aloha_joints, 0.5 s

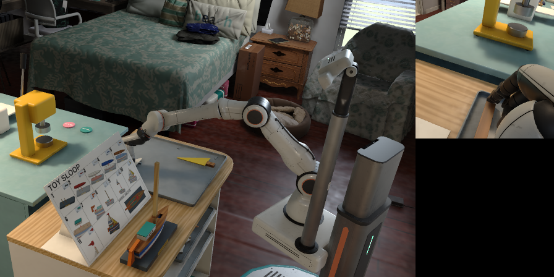R joints -31 40 72 21 35 -15, 691 506 27, -17 37 -91, 91 41 0, 82, tips 21 -1 177, 21 141 179, 9 62 104, -14 57 93, -30 56 84. Torso joints 405. Base. Camera -617 1375 1070, 59 -65 -48, -70 -71 9
[-0.542, 0.704, 1.258, 0.373, 0.610, -0.267, 0.60, 0.021, -0.001, 0.177, 0.021, 0.141, 0.179, 0.009, 0.062, 0.104, -0.014, 0.057, 0.093, -0.030, 0.056, 0.084, 0.405, 0.000, 0.000, 0.000]

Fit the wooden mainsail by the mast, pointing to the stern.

[-0.542, 0.695, 1.262, 0.381, 0.606, -0.271, 0.49, 0.022, 0.018, 0.179, 0.021, 0.124, 0.182, 0.009, 0.062, 0.095, -0.014, 0.058, 0.084, -0.030, 0.058, 0.076, 0.405, 0.000, 0.000, 0.000]
